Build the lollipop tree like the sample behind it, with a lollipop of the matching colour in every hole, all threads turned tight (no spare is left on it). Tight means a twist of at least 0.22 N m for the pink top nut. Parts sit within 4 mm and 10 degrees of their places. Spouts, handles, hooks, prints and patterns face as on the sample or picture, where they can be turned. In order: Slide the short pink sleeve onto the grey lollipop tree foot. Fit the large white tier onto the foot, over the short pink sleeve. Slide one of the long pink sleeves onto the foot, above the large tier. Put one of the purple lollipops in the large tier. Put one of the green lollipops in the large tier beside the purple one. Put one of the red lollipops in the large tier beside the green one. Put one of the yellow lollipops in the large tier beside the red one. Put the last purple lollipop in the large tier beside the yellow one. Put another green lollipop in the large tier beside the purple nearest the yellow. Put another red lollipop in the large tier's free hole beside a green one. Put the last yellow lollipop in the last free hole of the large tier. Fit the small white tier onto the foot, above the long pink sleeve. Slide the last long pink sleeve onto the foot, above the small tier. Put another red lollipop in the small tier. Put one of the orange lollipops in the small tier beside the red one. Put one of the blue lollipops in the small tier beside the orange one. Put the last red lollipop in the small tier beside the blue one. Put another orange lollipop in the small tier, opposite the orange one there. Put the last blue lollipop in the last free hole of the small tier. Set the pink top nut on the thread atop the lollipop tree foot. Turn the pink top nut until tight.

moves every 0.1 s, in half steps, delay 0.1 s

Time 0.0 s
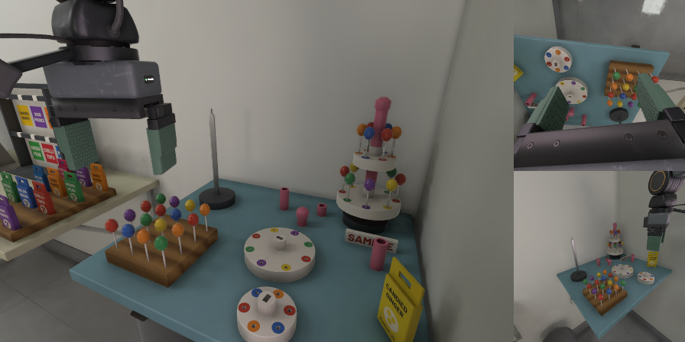C521 R461527321500600500401500516094e412448258

hold
B500500497
B500500488
B500500474
B500500461
R502500498 B500500450
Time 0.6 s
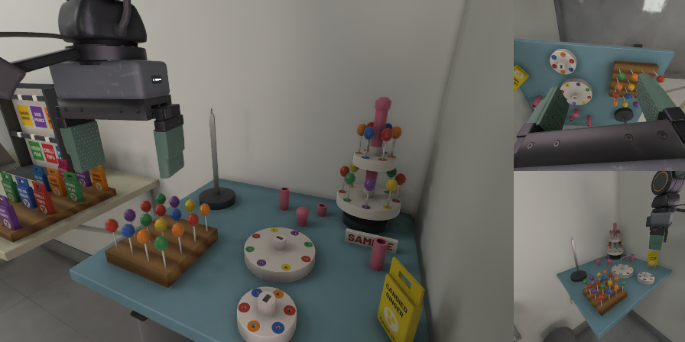C521 R466527318500600500402500521094e413448257

B500500442
B500500434
B500500428
B500500424
B500500423
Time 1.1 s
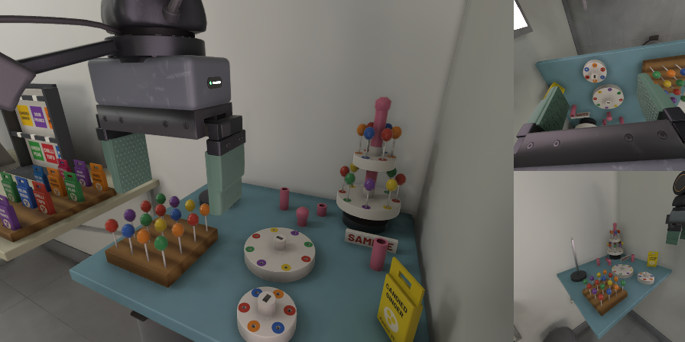C521 R484527300499600500410500543094e419448254

B500500424
B500500426
B500500430
B500500437
B500500446
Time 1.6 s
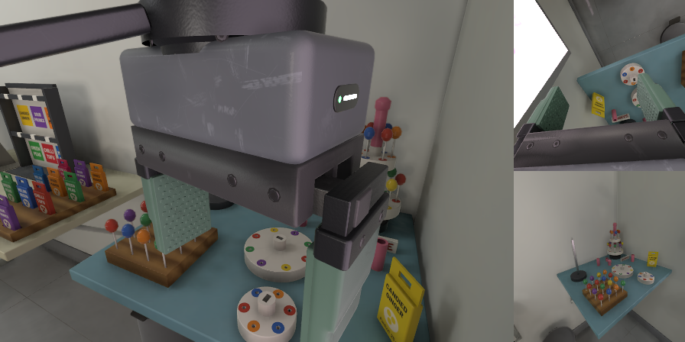C521 R500527274499600500425500566094e424448248

B500500456
B500500468
B500500480
R500500502
B507500503
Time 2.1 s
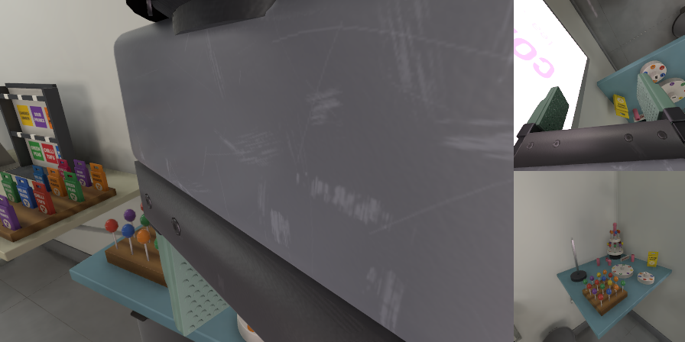C521 R504527261499600500434500575094e426448245

R500500502 B518500512
B531501520
B543501526
B552501530
B558502534
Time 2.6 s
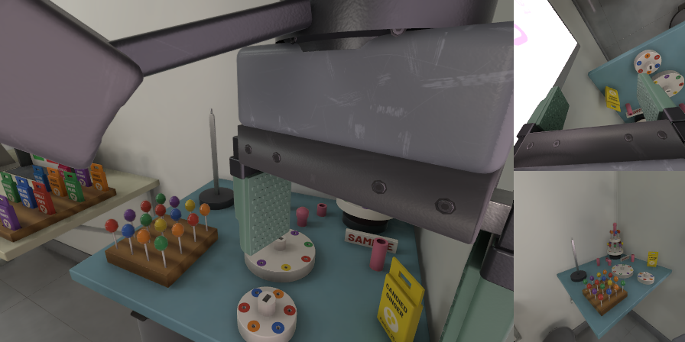C521 R513526278500600500430500571094e435448254

R500500502 B562502538
B563502537
B561502535
B557502534
B549502528
